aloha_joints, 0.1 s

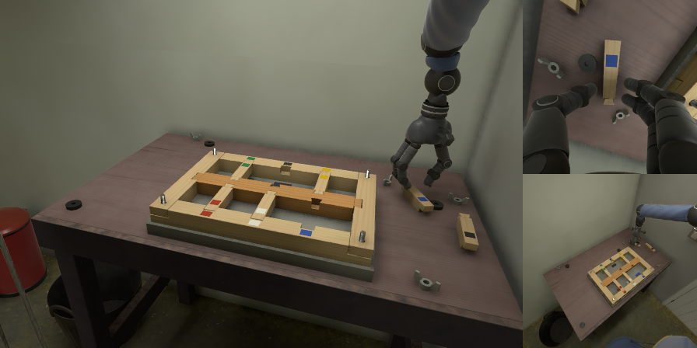R joints 83 56 -115 57 -62 13 -16, 796 -753 65, 0 1 -100, -35 94 1, 43, tips 0 -34 176, 15 32 178, -15 32 178. Torso joints 910. Base. Camera -142 -558 499, 87 22 -45, 26 -97 3
[1.448, 0.972, -2.003, 0.987, -1.077, 0.225, -0.272, 0.28, 0.000, -0.034, 0.176, 0.015, 0.032, 0.178, -0.015, 0.032, 0.178, 0.910, 0.000, 0.000, 0.000]

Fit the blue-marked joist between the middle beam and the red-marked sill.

[1.428, 0.963, -2.000, 0.970, -1.062, 0.228, -0.274, 0.28, 0.000, -0.034, 0.176, 0.015, 0.032, 0.178, -0.015, 0.032, 0.178, 0.909, 0.000, 0.000, 0.000]
